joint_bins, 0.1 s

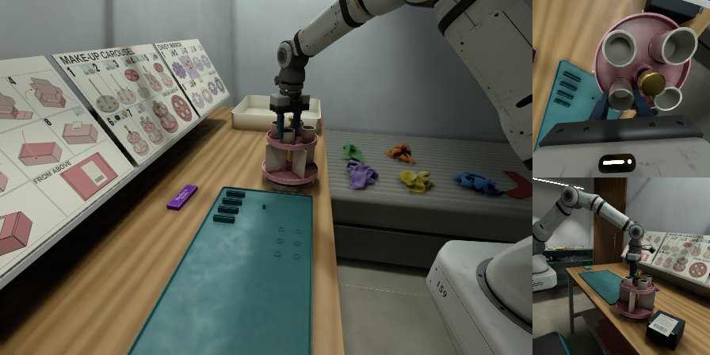R joints 53 42 77 0 61 7, 446 -508 191, 0 0 -100, -87 -50 0, 42. Torso joints 502. Camera 469 288 483, 5 -87 -50, -100 -7 2

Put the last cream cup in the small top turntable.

128 128 128 128 128 128 122 128
